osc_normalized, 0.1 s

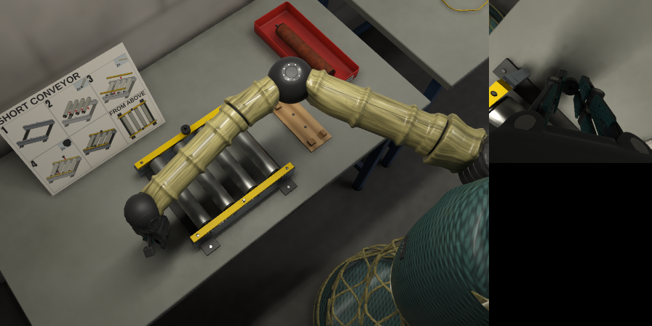R 817 151 66, 0 1 -100, 100 10 0, 25. Base. Camera 457 398 1371, 15 -38 -91, -94 -35 -1

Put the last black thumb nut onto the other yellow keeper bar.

[0.002, -0.002, 0.036, 0.000, 0.000, 0.014, 1.00, 0.000, 0.000, 0.000]
